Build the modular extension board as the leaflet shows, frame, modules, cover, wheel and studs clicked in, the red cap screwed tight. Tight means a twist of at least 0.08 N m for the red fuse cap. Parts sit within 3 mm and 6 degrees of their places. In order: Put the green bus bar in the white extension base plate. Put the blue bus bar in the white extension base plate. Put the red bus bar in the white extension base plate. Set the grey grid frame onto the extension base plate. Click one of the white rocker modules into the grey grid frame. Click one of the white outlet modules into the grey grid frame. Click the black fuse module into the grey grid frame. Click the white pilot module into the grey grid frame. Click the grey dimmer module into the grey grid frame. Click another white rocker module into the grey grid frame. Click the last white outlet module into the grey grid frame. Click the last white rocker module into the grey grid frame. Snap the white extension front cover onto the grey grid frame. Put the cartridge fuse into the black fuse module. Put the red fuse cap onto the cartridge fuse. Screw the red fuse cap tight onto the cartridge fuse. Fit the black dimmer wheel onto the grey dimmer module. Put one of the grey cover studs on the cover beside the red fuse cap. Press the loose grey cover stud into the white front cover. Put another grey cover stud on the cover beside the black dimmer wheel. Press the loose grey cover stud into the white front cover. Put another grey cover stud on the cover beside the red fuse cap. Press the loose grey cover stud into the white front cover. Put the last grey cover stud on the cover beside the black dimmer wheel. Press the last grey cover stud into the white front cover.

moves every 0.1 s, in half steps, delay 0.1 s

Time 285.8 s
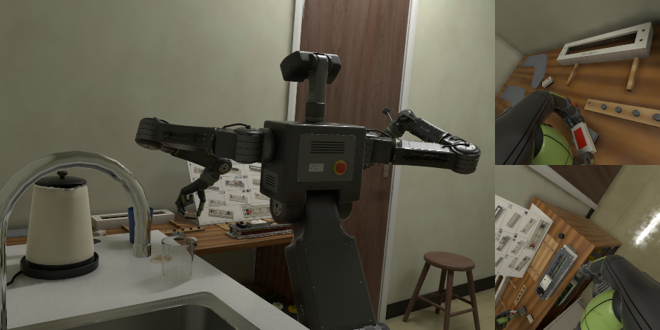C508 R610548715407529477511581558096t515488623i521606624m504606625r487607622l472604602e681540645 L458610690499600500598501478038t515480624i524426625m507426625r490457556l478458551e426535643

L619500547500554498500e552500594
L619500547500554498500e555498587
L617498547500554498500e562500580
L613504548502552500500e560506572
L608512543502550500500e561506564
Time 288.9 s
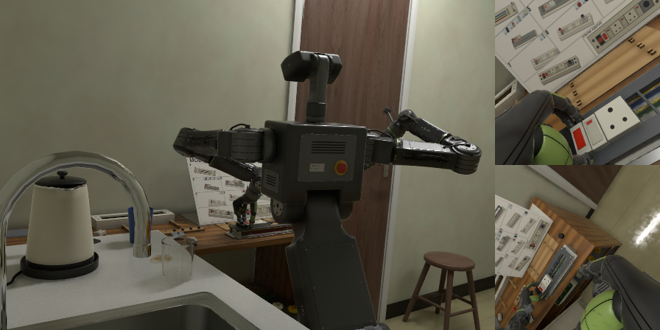C508 R610548714407529477511581558096t515488623i521606624m504606625r487607622l472604602e681540645 L507623711502600502554501416038t515480624i523427625m505427625r490457556l478458551e451544677

L497500496t501489498i500505499m500505499
L498498498t500501500i500499500m500499500
L498492498t500503500i500497500m500497500
L495468495t500505500i500495500m500495500
L486446492t500510500i500489500m500490500r500502504l500501504
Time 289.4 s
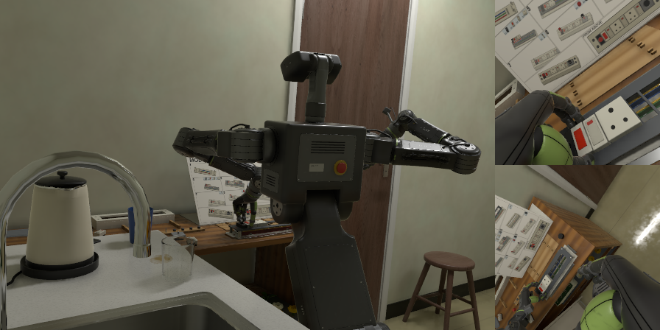C508 R610548715407529477511581558096t515488623i521606624m504606625r487607622l472604602e681540645 L507622711502600501554500416043t516483624i523425625m506425625r490457556l478458551e451544677

L449452477500504500500t500508500i500492500m500493500l500501503e449456457
L409472460500508500500t500504500i500497500r500502507l501502506e421456417
L385488448500510500500t500499500m501500500r500500504l500500503e409468383
L380496445498512502500r500500504l500500503e411474362
L380498447498512502500r500500502l500500502e424484343
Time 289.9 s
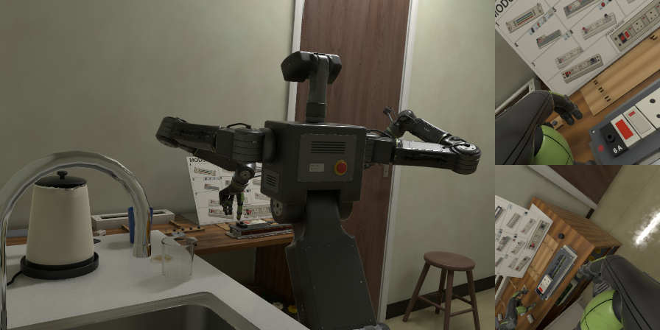C508 R610548715407529477511581558096t515488623i521606624m504606625r487607622l472604602e681540645 L490613703502600501550500414059t515491624i523417625m506417625r490459562l478460556e435534660

L383498449498510502500r500500502e440494328
L385500448500510500500r500500502e461518310
L387500450500510500500l501500501e483536308
L389508451500510502500r500501501e509536328
L396520454498510502500r500501501e521526364
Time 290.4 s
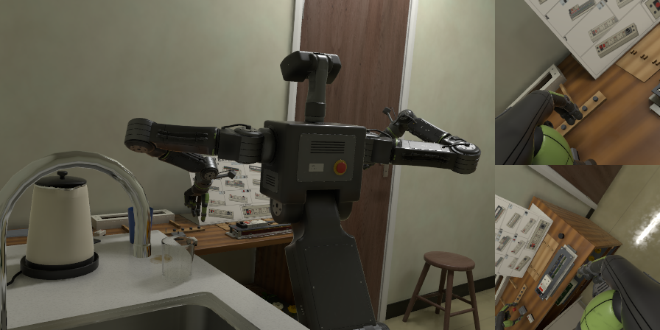C508 R610548715407529477511581558096t515488623i521606624m504606625r487607622l472604602e681540645 L460613689501600501541500409057t516489624i523417625m507417625r490459565l478460558e422536613

L429534468l500501501
L469544487
L494532499
L498512502
hold
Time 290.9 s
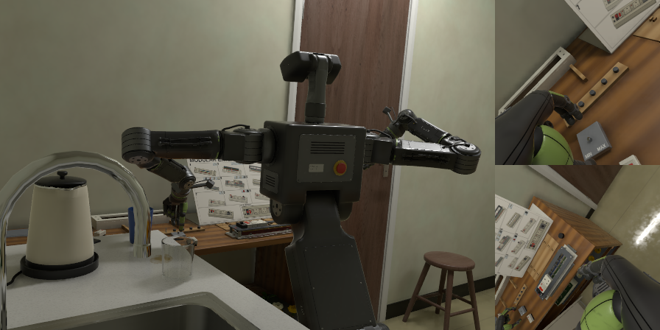C508 R610548714407529477511581558096t515488623i521606624m504606625r487607622l472604602e681540645 L444622682500600500537500407057t516489624i523417625m507417625r490460566l478461560e424540597

hold
hold
hold
L501500504
hold
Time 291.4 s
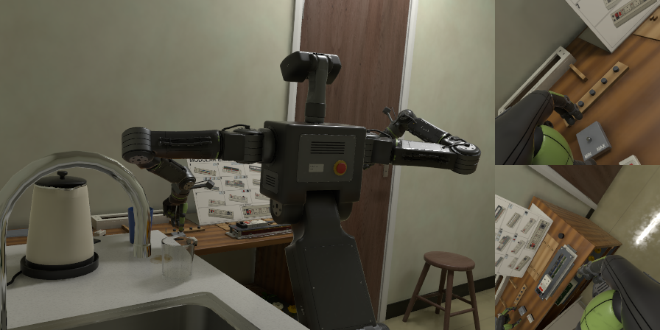C508 R610548714407529477511581558096t515488623i521606624m504606625r487607622l472604602e681540645 L444622682500600500537500407057t516489624i523417625m507417625r490460566l478461560e424540597

hold
L500498502
hold
hold
L500516500
L500530500500502500500
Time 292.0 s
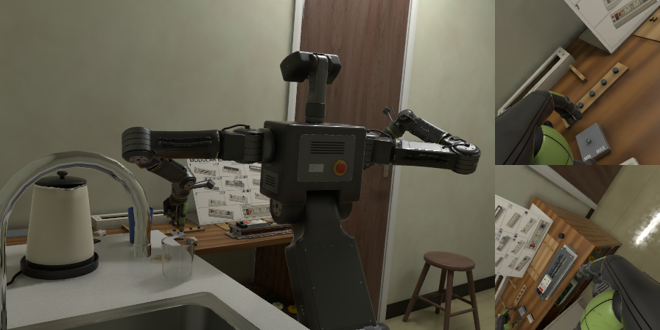C508 R610548715407529477511581558096t515488623i521606624m504606625r487607622l472604602e681540645 L445622683500600500537500407057t516489624i523417625m507417625r490460566l478461560e424540598

L500534500
L500526502
L500516500
hold
hold
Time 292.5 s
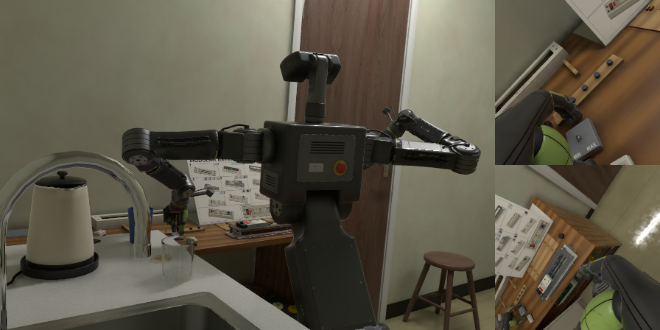C508 R610548715407529477511581558096t515488623i521606624m504606625r487607622l472604602e681540645 L445629683500600500536500407057t516489624i523417625m507417625r490460566l478461560e423541601

hold
Lt499494500i500505500m500505500
hold
Li500505500m500505500
Lt500496500i500505500m500505500
Lt500496500i500505500m500505500
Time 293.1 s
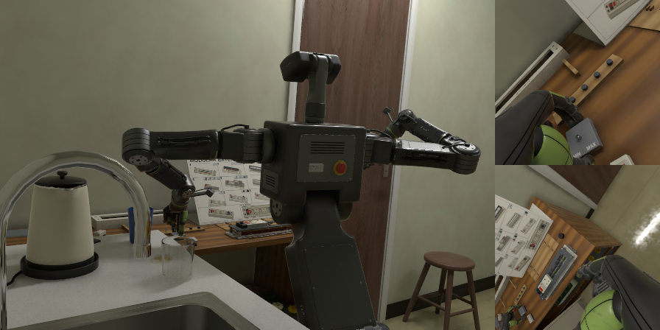C508 R610548715407529477511581558096t515488623i521606624m504606625r487607622l472604602e681540645 L445629683500600500536500407046t515484624i523422625m507422625r490460566l478461560e423541601

Lm500505500
Lt500501500i500499500m499500500
Lt501486497i500506499m499506498r500500499l500500499
Lt503471493i499513498m499512496r500500497l501500497
Lt504461487i498519496m500518494
L500486500i498519495r500500497l501499497
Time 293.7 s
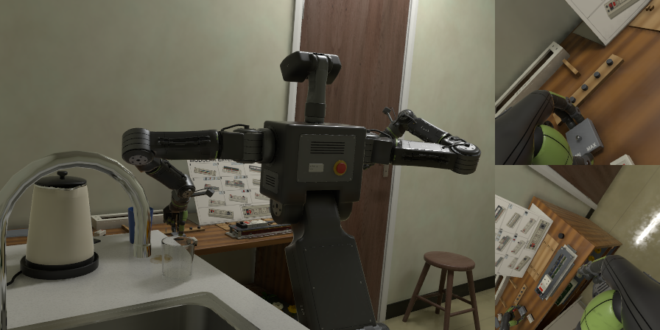C508 R610548715407529477511581558096t515488623i521606624m504606625r487607622l472604602e681540645 L445629683500600500536500407040t515481624i524426625m506426625r490460565l478461559e423541601

L500462500t504462486i498521494m500520493r500500497l501499497
L501436504
L503414506r500500497l500500498
L521422527500496500500r500500497l500500498
L550452560500492500500
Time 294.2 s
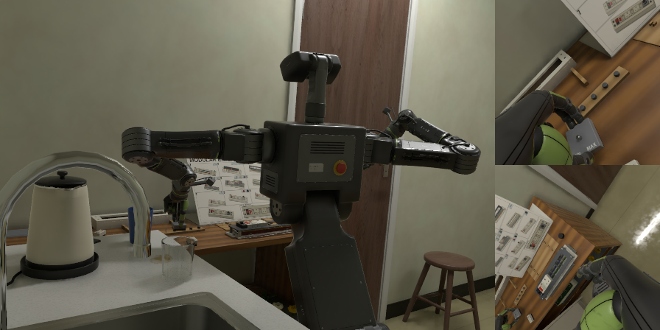C508 R610548715407529477511581558096t515488623i521606624m504606625r487607622l472604602e681540645 L445616683500600500536500407038t515480624i524426625m507426625r490460561l479460554e424540596

L575480584500490500500
L590494589500490500500r500499498l500499498
L598498579500492500500
L604498568500492500500e527502656
L610498557500494500500r499499499l500499499e542502649
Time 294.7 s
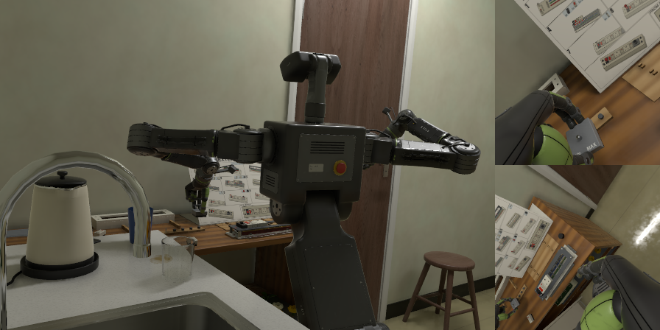C508 R610548715407529477511581558096t515488623i521606624m504606625r487607622l472604602e681540645 L464610703500600500544500410038t515480624i524426625m507426625r490459557l479459552e423539629

L613498550500496500500e556512638
L616500545500496500500e569516630
L616498544502496500500r500498499e582512621
L616498544502496500500
L616498542500496500500
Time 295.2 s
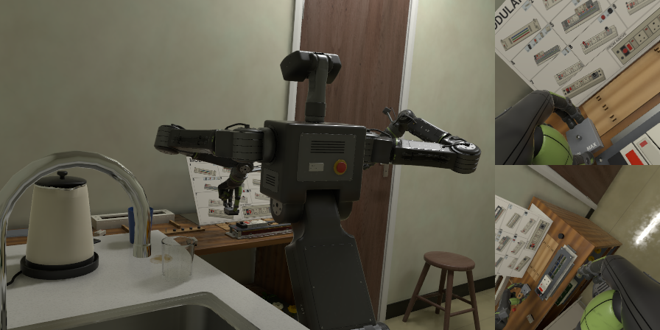C508 R610548715407529477511581558096t515488623i521606624m504606625r487607622l472604602e681540645 L495610717500600500548500412038t515480624i524426625m507426625r490458556l478458551e439541665

L616498542500496498500e603516585
L616498542e607510574
L614498542502496500500
L616498542
L614500542502496500500e614542536
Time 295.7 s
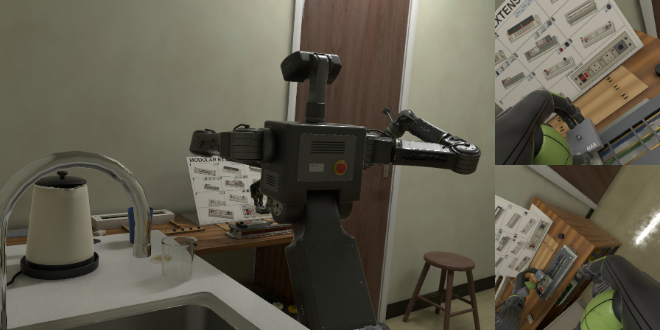C508 R610548715407529477511581558096t515488623i521606624m504606625r487607622l472604602e681540645 L526610729500600500552500414038t515480624i524426625m507426625r490457556l478458551e467546687

L607508539e609566518
L580524528500498500500e588574502
L539538515e551566490
L509536504e518546488
hold
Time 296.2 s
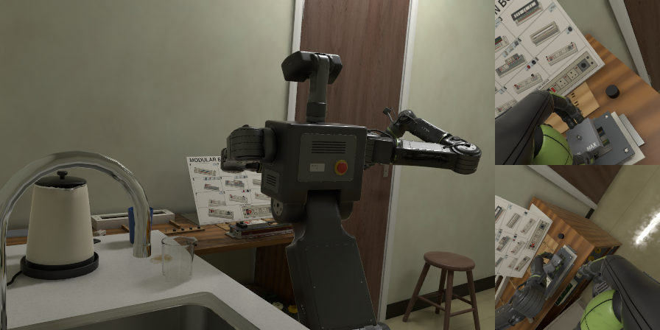C508 R610548715407529477511581558096t515488623i521606624m504606625r487607622l472604602e681540645 L550615738499600499554500416038t515480624i524426625m507426625r490457556l478458551e491561691

hold
hold
hold
hold
hold
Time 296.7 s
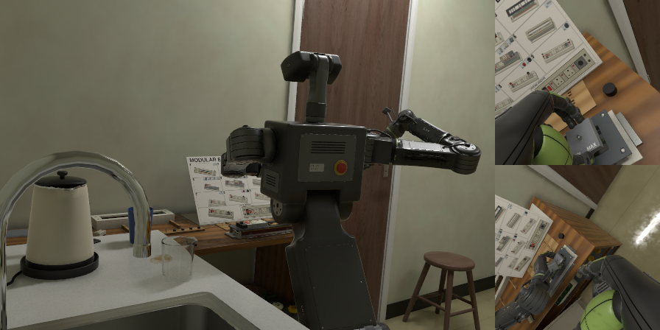C508 R610548715407529477511581558096t515488623i521606624m504606625r487607622l472604602e681540645 L550618739499600500553500415038t515480624i524426625m507426625r490457556l478458551e491563691

hold
hold
hold
L499498496
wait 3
L500500498500498498500
L500502498
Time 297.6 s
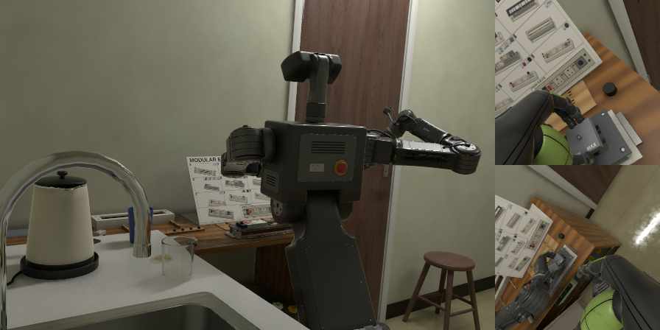C508 R610548715407529477511581558096t515488623i521606624m504606625r487607622l472604602e681540645 L550618738499600500553501415038t515480624i524426625m507426625r490457556l478458551e491563691

L500510498502498498500
L498516498e505522493
L498520498e506530489
L498522498e508526490
L498520498e507518493
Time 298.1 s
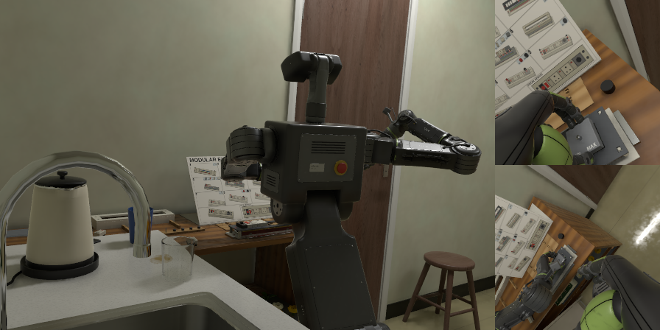C508 R610548715407529477511581558096t515488623i521606624m504606625r487607622l472604602e681540645 L550621738501600501555500416038t515480624i524426625m507426625r490457556l478458551e492568689

L500520498
hold
L497520496
hold
hold
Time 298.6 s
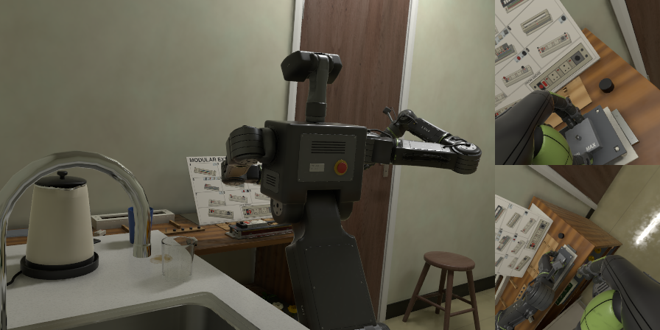C508 R610548714407529477511581558096t515488623i521606624m504606625r487607622l472604602e681540645 L550623738501600502555501416038t515480624i524427625m507427624r490457556l478458551e492570688

L498508498t503470491i498515497m499515496
L498502498t501489498i499505499m500505499
L498498498t500501500i500499500m500499500
L497492496t500503500i500497500m500497500
L497470496t500505500i500495500m500495500
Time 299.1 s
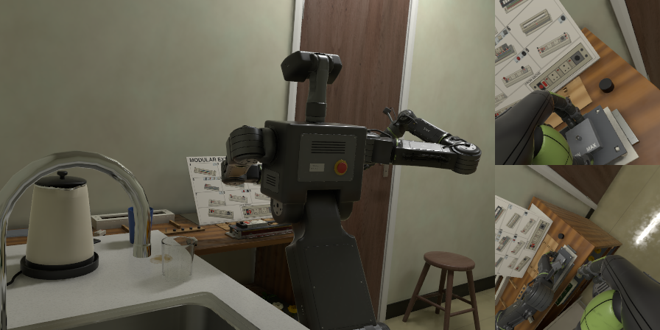C508 R610548715407529477511581558096t515488623i521606624m504606625r487607622l472604602e681540645 L550623738501600501555500416042t515482624i524425625m507425625r490457556l478458551e492570688

L489448494500502500500t500510500i500490500m500490500r500502504l500501503
L452450481500508500500t500508500i500492500m500492500r500501504e445476500
L411468468500512500500t500504500i500496500m500496500r500502507l501502506e402480486
L385484462500514500500l500501503e380488467
L378496458498516500500t500499500i500501500m499501500r500500504e375490452
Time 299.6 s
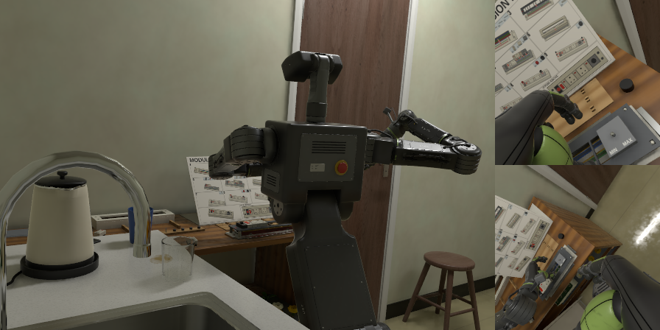C508 R610548715407529477511581558096t515488623i521606624m504606625r487607622l472604602e681540645 L537613734501600501549501413059t515491624i524416625m507416625r490459561l479460555e480565687

L380498457498518500500r500500502l500500502e379486439
L382500459500518500500r500500502e383482426
L382498459500516500500e388478413
L380500457498516500500r500500502l500500502e396474401
L380498457498516500500e405470392
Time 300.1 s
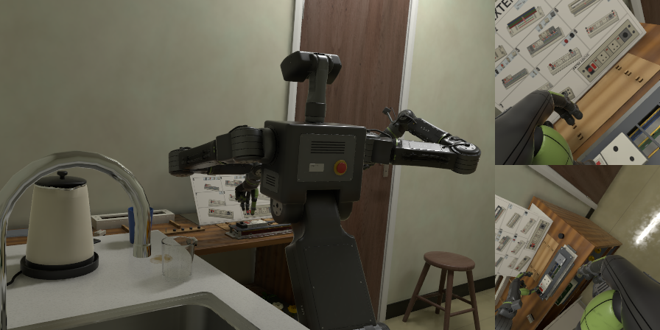C508 R610548715407529477511581558096t515488623i521606624m504606625r487607622l472604602e681540645 L506613723501600500535500406058t514490624i524417625m506417625r490459565l478461558e447561669

L380500457500516500500e417468381
L381498459500516500500l501500501e430466375
L381498459500516500500e444462372
L381500459500516500500e458460374
L380498457500516500500
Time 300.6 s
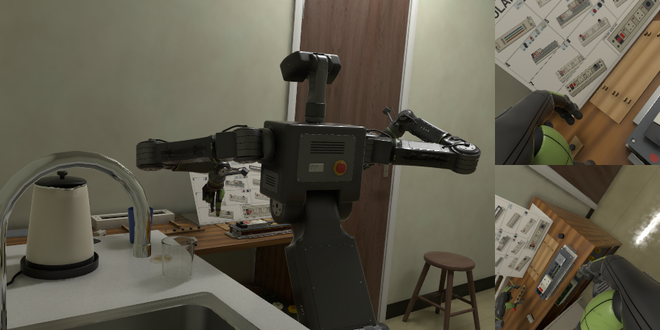C508 R610548715407529477511581558096t515488623i521606624m504606625r487607622l472604602e681540645 L474613711501600500520500402058t514490624i524417625m506417625r490459566l479461560e426552637

L380498457500516500500
L381500459500516500500
L381500461500518502500
L379498462500518502500
L379498460500516500500
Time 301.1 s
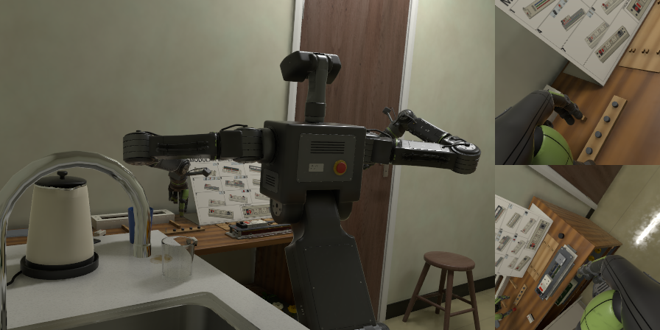C508 R610548715407529477511581558096t515488623i521606624m504606625r487607622l472604602e681540645 L442613700500600500505500400058t514490624i524417625m506417625r490459566l479461560e422544608

L381500459500516500500
L382500459500518500500
L383500461500518500500
L381498461500518500500
L383498461500518502500
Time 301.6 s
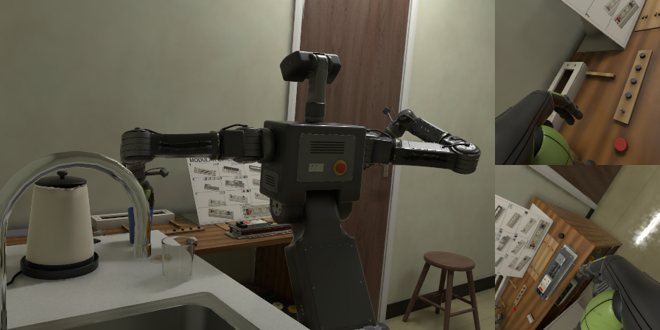C508 R610548715407529477511581558096t515488623i521606624m504606625r487607622l472604602e681540645 L409613689500600500491500400058t514490624i524417625m506417625r490459566l479461560e424541597

L385500460500518502500
L385500462500518500500e492508544
L396510466498516500500
L407520472498512502500
L439536479500508502500
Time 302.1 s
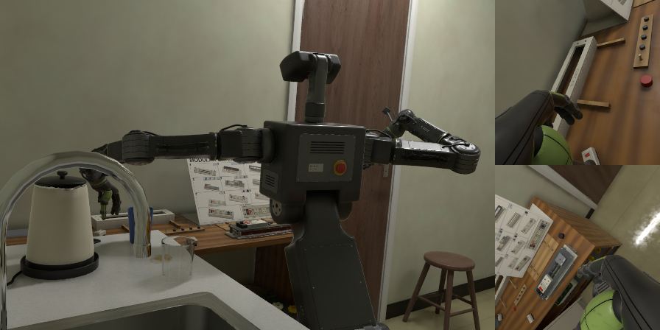C508 R610548714407529477511581558096t515488623i521606624m504606625r487607622l472604602e681540645 L380614678500600500476500403058t514490624i524417625m506417625r490459566l479461560e423543606

L473542489500504502500
L493532495
L500512498
hold
L500498500
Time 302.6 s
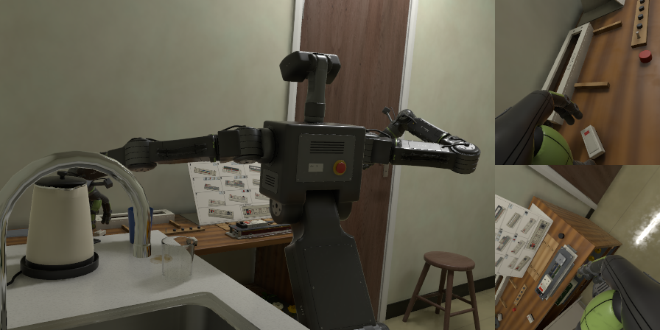C508 R610548715407529477511581558096t515488623i521606624m504606625r487607622l472604602e681540645 L374622676500600500473500404058t514490624i524417625m506417625r490459566l479461560e423550616

hold
hold
L502510502
L504526501
L504532501
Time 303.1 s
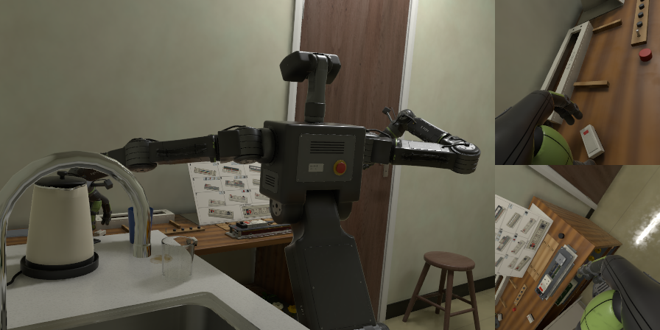C508 R610548715407529477511581558096t515488623i521606624m504606625r487607622l472604602e681540645 L374623676499600500473500404058t514490624i524417625m506417625r490459566l479461560e423550616

L502530502
L500518502
L500506500
hold
hold
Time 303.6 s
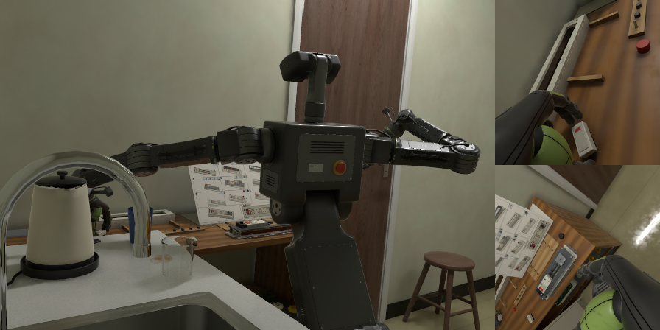C508 R610548715407529477511581558096t515488623i521606624m504606625r487607622l472604602e681540645 L374629676499600500473500404058t514490624i524417625m506417625r490459566l479461560e423554619

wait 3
L502498502
hold
hold
Lt501497500i500503500m500502500
Lt501494500i500505500m500505500
Li500505500
Lt500495500i500505500m500504500
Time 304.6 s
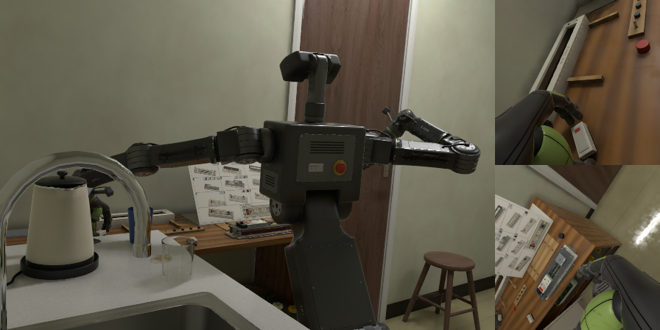C508 R610548715407529477511581558096t515488623i521606624m504606625r487607622l472604602e681540645 L374629677499600500473500404054t515488624i524419625m506418625r490459566l479461560e423554619

Lt500496500i500505500m500504500
Li500505500m500504500
Lt500496500i500505500m500504500
Lt500501500i500499500m500504500
Lm500504500
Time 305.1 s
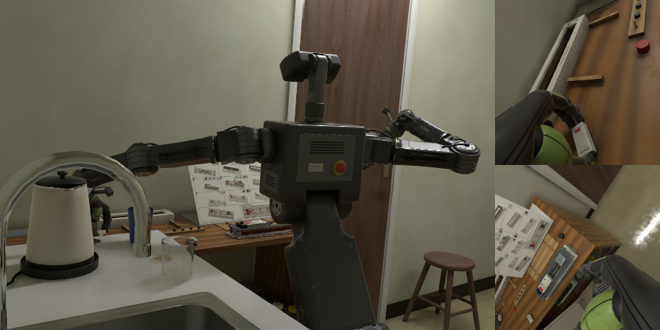C508 R610548715407529477511581558096t515488623i521606624m504606625r487607622l472604602e681540645 L374629677499600500473500404043t515483624i524425625m506425625r490459566l479461560e423554619

Lt501490499i499505499m500504499r500500499l500500499
Lt502473494i499513498m500510497r500500497l500500497
Lt503460487i498520495m500516494
Lt503461487i498519495m500517494r500500497
L502480500t503461486i498521494m499519493r500500497l501499498
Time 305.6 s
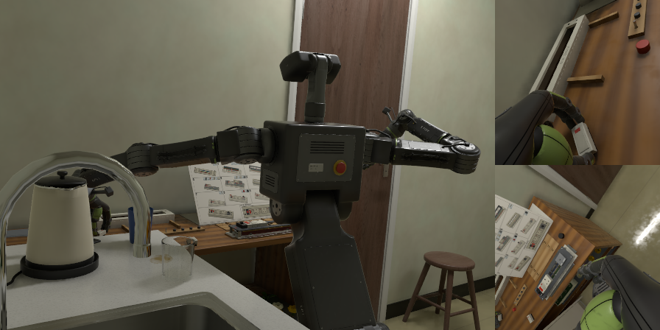C508 R610548715407529477511581558096t515488623i521606624m504606625r487607622l472604602e681540645 L374629677499600500473500404039t515481624i524426625m506426625r490459564l479461557e423554619

L502456500l501499498
L502428500r500500497l501499498
L506410501500498500500r500500497l500500498
L532424510500494500500
L569456520500490500500t504462486r500499497l500500498
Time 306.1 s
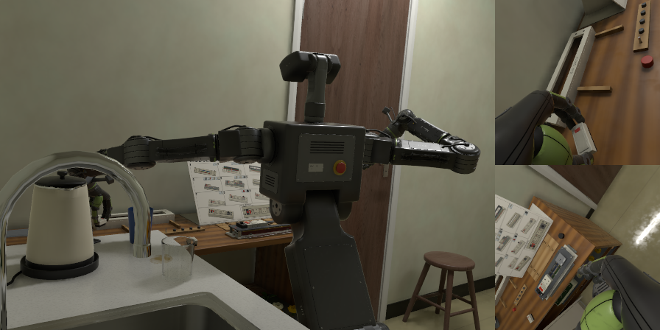C508 R610548715407529477511581558096t515488623i521606624m504606625r487607622l472604602e681540645 L375616677499600500474500404038t515480624i524427625m506426625r490459560l479460554e422547612

L595478527500486500500
L609490530500482500500
L618496535500482498500r499499498l500499499
L623498538500482498500
L623498538502480498500
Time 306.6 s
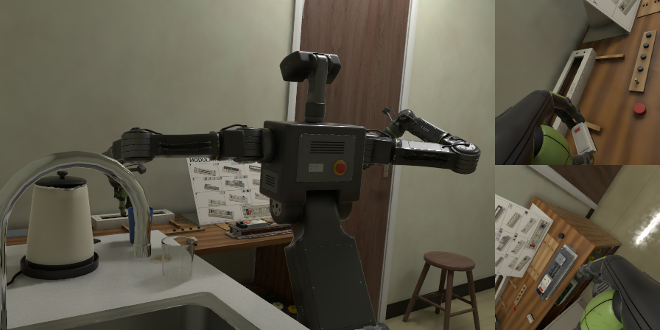C508 R610548714407529477511581558096t515488623i521606624m504606625r487607622l472604602e681540645 L399610684499600499487499401038t515480624i524427625m506426625r490458557l479459552e424541597

L623498536502480498500
L623498536502482498500
L621498537500482500500
L619500537500480500500e489508549
L619500537500480498500e490510565
